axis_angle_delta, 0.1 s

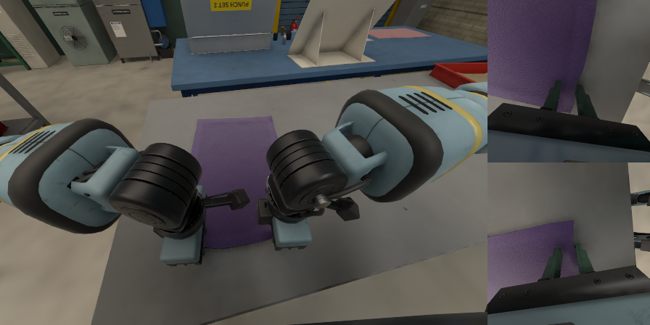R 365 -79 15, 5 0 -100, -100 -1 -5, 27. L 352 77 14, 5 -1 -100, -100 0 -5, 29. Base. Head -3 48. Camera 230 -4 379, 67 -3 -74, -5 -100 0

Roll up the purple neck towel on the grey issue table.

right position: -0.5 -0.1 -0.5; rotation: 0.00 1.00 -0.02 0.6; gripper: 2.4
left position: -0.3 0.0 -0.3; rotation: 0.08 1.00 -0.05 0.8; gripper: 2.7
base: 0.0 0.0 0.0
